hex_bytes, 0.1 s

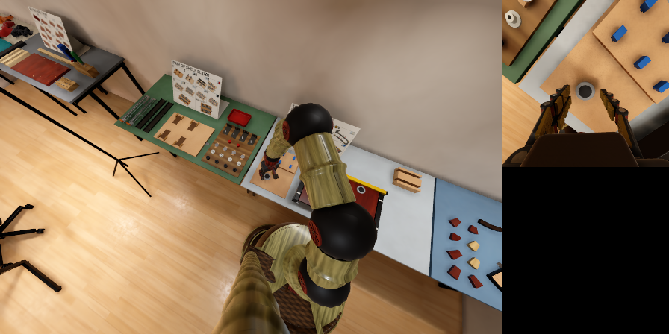R 107 994 383, 0 100 0, 94 0 35, 64. Base. Camera 1053, 0 92 40, 100 0 0

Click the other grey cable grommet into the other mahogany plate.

8017FE838800800800844800800800
